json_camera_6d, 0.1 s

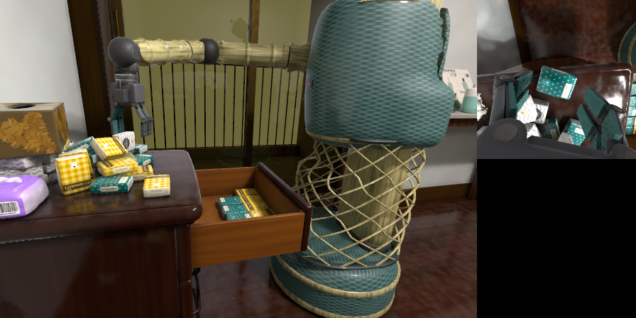R -341 -89 772, -4 95 29, 99 7 -11, 85. Base. Camera 872, 3 -96 -29
{"arm": {"position": [-0.341, -0.089, 0.772], "rotation": [0.125, -0.288, 0.949, 0.992, 0.072, -0.108], "gripper": 0.085}, "base": [0.000, 0.000, 0.000]}

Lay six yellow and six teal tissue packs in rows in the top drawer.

{"arm": {"position": [-0.342, -0.070, 0.778], "rotation": [0.129, -0.286, 0.950, 0.991, 0.076, -0.112], "gripper": 0.085}, "base": [0.000, 0.000, 0.000]}
